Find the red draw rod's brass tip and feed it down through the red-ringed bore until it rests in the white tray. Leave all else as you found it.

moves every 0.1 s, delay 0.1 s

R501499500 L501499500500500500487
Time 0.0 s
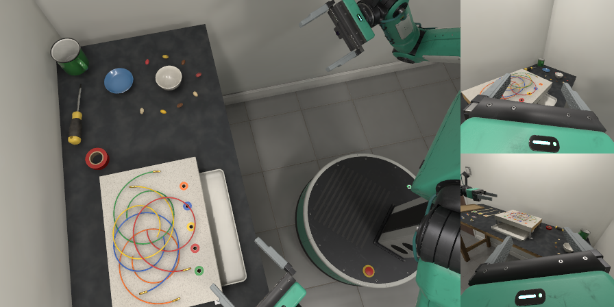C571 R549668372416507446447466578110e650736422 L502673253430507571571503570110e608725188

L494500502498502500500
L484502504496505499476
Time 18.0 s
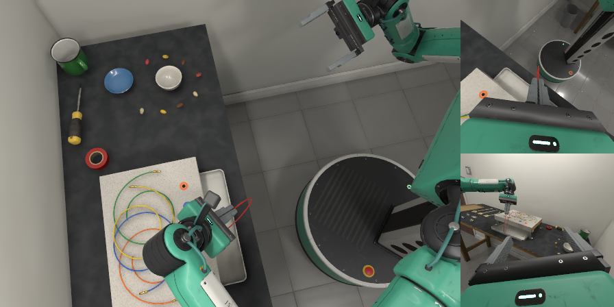C571 R549668372416507446447466578110e650736422 L501694282553573544564500423001e533666188

L490499491512500487500
L490500491512500487500
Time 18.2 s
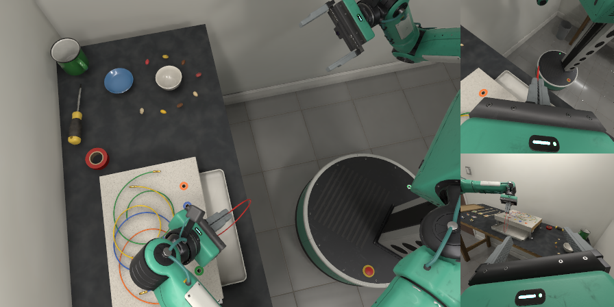C571 R549668372416507446447466578110e650736422 L499694281558566548564500423001e533667188

L490501490512500486500
L490501490512500486500
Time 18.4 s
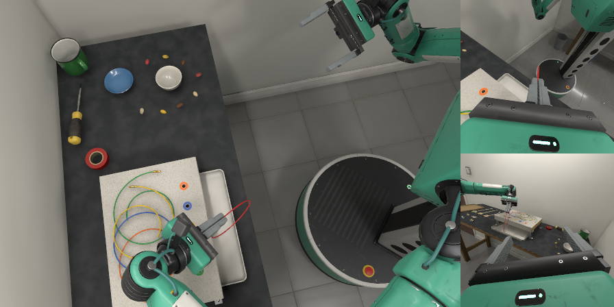C571 R549668372416507446447466578110e650736422 L496694278565552555564501423001e533668188

L490502491511501487500
L491503492510501488500
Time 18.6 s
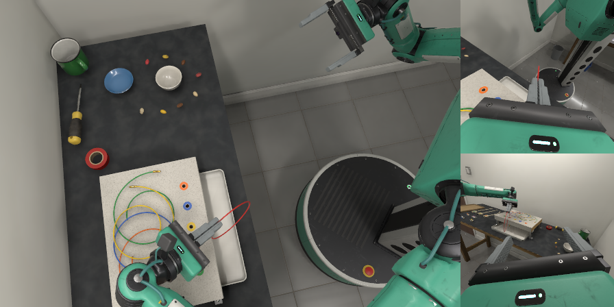C571 R549668372416507446447466578110e650736422 L493695276570540559564500423001e533671189

L493503494509500489500
L495502495507500491500
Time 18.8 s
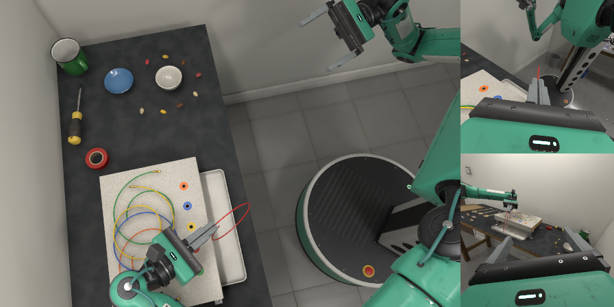C571 R549668372416507446447466578110e650736422 L491696274574529561564500423001e531674191

L498502496505500494500
L500500498
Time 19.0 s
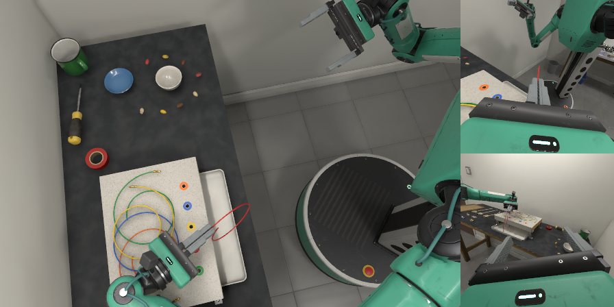C571 R549668372416507446447466578110e650736422 L490696273575522562564500423001e531676192

hold
hold
